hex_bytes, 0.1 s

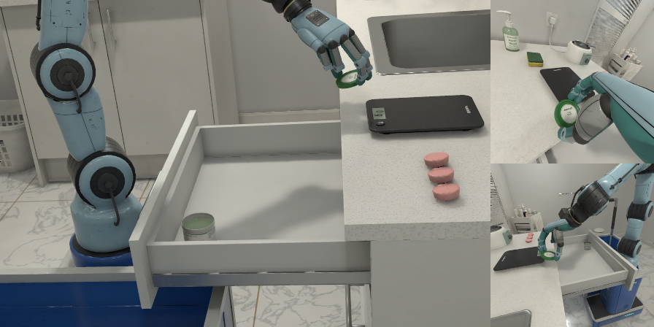R 179 510 1464, 31 95 5, 53 -13 -84, 67, tips 18 12 148, 29 97 149, 8 97 149, -12 49 71, -25 48 64. Camera 724, -4 43 90, 100 9 0

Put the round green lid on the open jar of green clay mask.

6E88397A87C67F487F8BF800800800800800800800800800800800800800800800
